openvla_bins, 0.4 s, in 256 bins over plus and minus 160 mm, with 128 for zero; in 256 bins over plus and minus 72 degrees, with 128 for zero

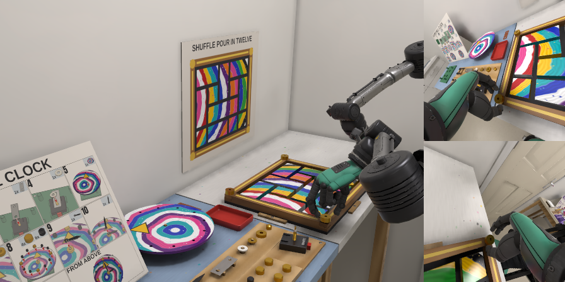R 471 85 1397, 2 94 33, 96 -11 25, 35, tips 15 22 124, 24 72 126, 6 72 125, -10 40 66, -21 39 60. L 280 169 1132, -4 95 32, 99 0 12, 35, tips 15 -22 124, 23 -72 125, 6 -72 125, -10 -40 66, -22 -39 59. Base. Camera 574, 1 -95 -32

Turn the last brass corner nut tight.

127 135 131 127 128 128 94 128 128 128 128 128 128 128 128 128 128 128 128 128 128 128 128 136 131 128 128 128 93 128 128 128 128 128 128 128 128 128 128 128 128 128 128 128 128 128 128
